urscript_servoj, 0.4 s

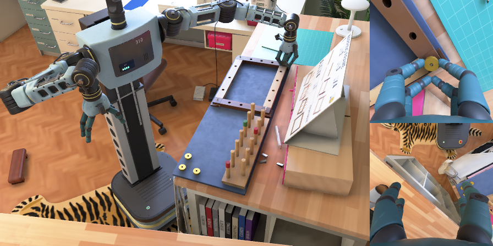R joints 115 69 -86 110 109 -111 -45, 401 -299 1218, 0 0 -100, 0 100 0, 112, tips 19 -66 131, 19 66 131, -19 66 131, -19 -66 131. L joints 67 82 -79 49 -84 79 50, 365 694 968, 0 -1 -100, 11 99 -1, 22, tips 19 19 130, 19 -19 130, -19 -6 127, -19 7 126. Torso joints 768. Base. Camera 1314 -574 2049, -61 40 -69, 62 78 -9
servoj([2.0000, 1.2007, -1.5083, 1.9275, 1.8944, -1.9442, -0.7771]) # right
rq_move(0) # right
set_thumb([0.019, -0.066, 0.131]) # right
set_index([0.019, 0.066, 0.131]) # right
set_middle([-0.019, 0.066, 0.131]) # right
set_ring([-0.019, -0.066, 0.131]) # right
servoj([1.1682, 1.4340, -1.3831, 0.8524, -1.4654, 1.3796, 0.8643]) # left
rq_move(205) # left
set_thumb([0.019, 0.019, 0.130]) # left
set_index([0.019, -0.019, 0.130]) # left
set_middle([-0.019, -0.006, 0.127]) # left
set_ring([-0.019, 0.007, 0.126]) # left
set_torso([0.768])
set_base([0.000, 0.000, 0.0000])

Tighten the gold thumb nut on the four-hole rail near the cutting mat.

servoj([1.9997, 1.2015, -1.5084, 1.9274, 1.8939, -1.9439, -0.7781]) # right
servoj([1.1180, 1.5245, -1.3655, 1.0299, -1.4632, 1.3523, -0.0813]) # left
rq_move(239) # left
set_thumb([0.019, 0.008, 0.127]) # left
set_index([0.019, -0.001, 0.123]) # left
set_middle([-0.019, -0.003, 0.125]) # left
set_ring([-0.019, 0.003, 0.125]) # left
set_base([0.000, 0.000, -0.0001])
